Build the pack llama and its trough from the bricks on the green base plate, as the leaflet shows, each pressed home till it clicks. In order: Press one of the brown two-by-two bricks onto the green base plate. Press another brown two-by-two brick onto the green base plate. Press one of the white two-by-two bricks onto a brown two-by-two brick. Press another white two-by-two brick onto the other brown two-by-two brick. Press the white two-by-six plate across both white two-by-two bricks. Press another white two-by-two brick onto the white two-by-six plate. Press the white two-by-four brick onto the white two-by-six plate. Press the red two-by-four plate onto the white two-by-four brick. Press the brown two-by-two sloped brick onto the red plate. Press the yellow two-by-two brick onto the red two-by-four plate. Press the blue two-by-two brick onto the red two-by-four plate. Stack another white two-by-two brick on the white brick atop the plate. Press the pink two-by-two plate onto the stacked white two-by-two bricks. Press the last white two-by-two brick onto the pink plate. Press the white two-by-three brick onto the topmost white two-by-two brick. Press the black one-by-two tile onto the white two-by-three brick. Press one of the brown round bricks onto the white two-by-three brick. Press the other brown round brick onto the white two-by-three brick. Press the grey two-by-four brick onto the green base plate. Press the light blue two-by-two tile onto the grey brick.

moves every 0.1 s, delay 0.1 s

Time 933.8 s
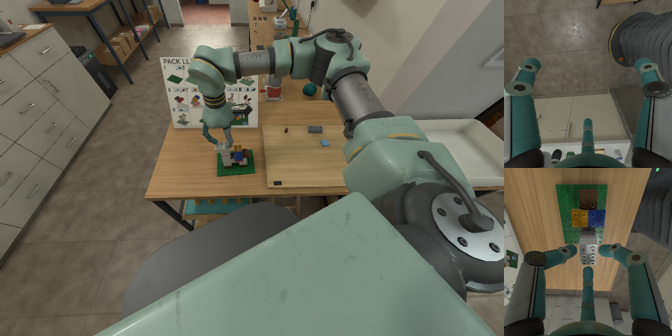C556 R474608351500600500459500409038t500473646i523513647m477513647e544544351 L369567240500600500589500545142t500582647i571459647m429459647e373517170 E473556

Rt500504500i496498500m505497500
Rt500504501i495498500m505497500
Rt500504501i495498500m505497500
R501500499t500505500i495497500m505497500
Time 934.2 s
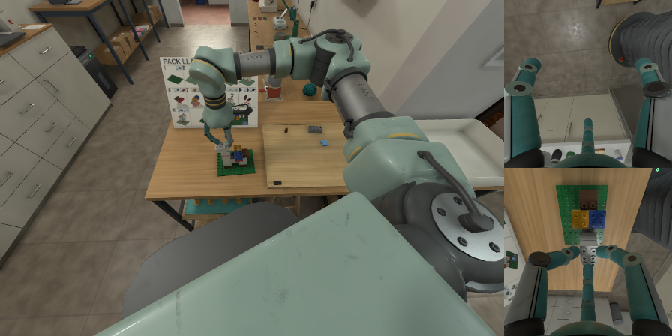C556 R474609352500600500459500409026t500478647i518510647m483510647e545544351 L369567240500600500589500545142t500582647i571459647m429459647e373517170 E473556

Rt500506500i495497500m505497500
R501501499t500506500i495497500m505497500
Rt500505500i495497500m505497500
R502501500t500506500i495497500m505497500
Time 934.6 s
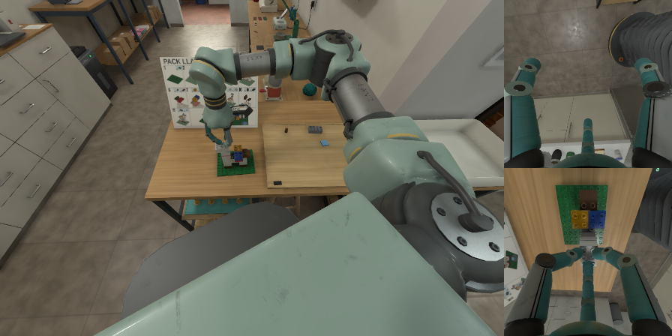C556 R474609352500600500459500409013t500485647i512507647m489507647e545544351 L369567240500600500589500545142t500582647i571459647m429459647e373517170 E473556

Rt500506500i495497500m505497500
R502500500t500506500i495497500m506497500
R502501500t500506499i495497499m505497499
R501505499t500502499i497498498m503498498
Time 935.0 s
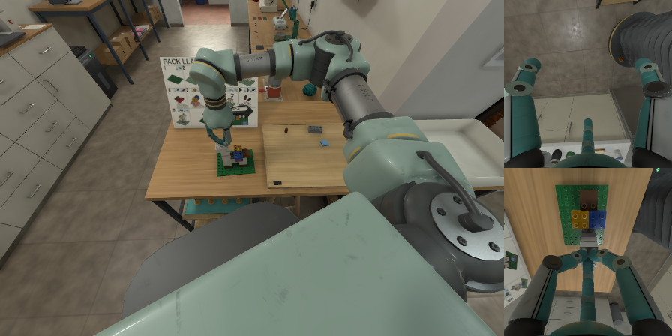C556 R474610352500600500459500409002t500491647i508505647m493504648e545544351 L369567240500600500589500545142t500582647i571459647m429459647e373517170 E473556

R501510499t500505498i494496497m507496496
R501513499i494497497
R502515499t500509496i488494494m512493493
R502514499t500513493i483491489m517490488
